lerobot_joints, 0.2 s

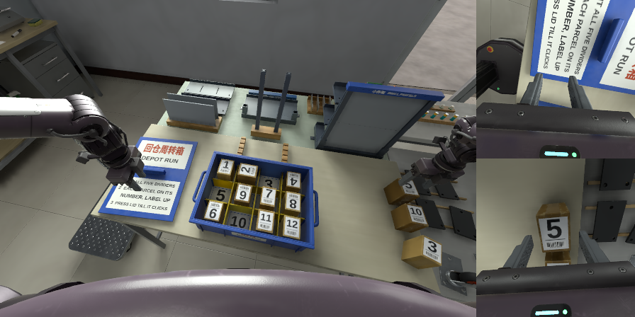R joints 86 60 -126 40 -60 27 -92, 458 -642 898, 0 0 -100, -16 -99 0, 72. L joints -53 128 27 111 -53 10 49, 433 323 963, 0 0 -100, 100 0 0, 40. Torso joints 812. Base. Head 0 54. Camera 129 -1 1513, 58 0 -81, 0 -100 0
{"right_j1.pos": 86.5, "right_j2.pos": 59.8, "right_j3.pos": -126.4, "right_j4.pos": 40.5, "right_j5.pos": -60.4, "right_j6.pos": 27.3, "right_j7.pos": -92.2, "right_grip.pos": 65, "left_j1.pos": -53.0, "left_j2.pos": 128.0, "left_j3.pos": 26.8, "left_j4.pos": 110.6, "left_j5.pos": -52.6, "left_j6.pos": 9.8, "left_j7.pos": 49.3, "left_grip.pos": 36, "t1.pos": 811.9, "forward.pos": 0.0, "left.pos": 0.0, "turn_left.pos": 0.0, "pan.pos": -0.1, "tilt.pos": 54.0}

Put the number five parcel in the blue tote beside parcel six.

{"right_j1.pos": 81.7, "right_j2.pos": 57.7, "right_j3.pos": -125.7, "right_j4.pos": 37.4, "right_j5.pos": -57.0, "right_j6.pos": 29.1, "right_j7.pos": -90.8, "right_grip.pos": 65, "left_j1.pos": -53.0, "left_j2.pos": 128.0, "left_j3.pos": 26.8, "left_j4.pos": 110.6, "left_j5.pos": -52.6, "left_j6.pos": 9.8, "left_j7.pos": 49.3, "left_grip.pos": 36, "t1.pos": 811.9, "forward.pos": 0.0, "left.pos": 0.0, "turn_left.pos": 0.0, "pan.pos": 0.0, "tilt.pos": 54.0}
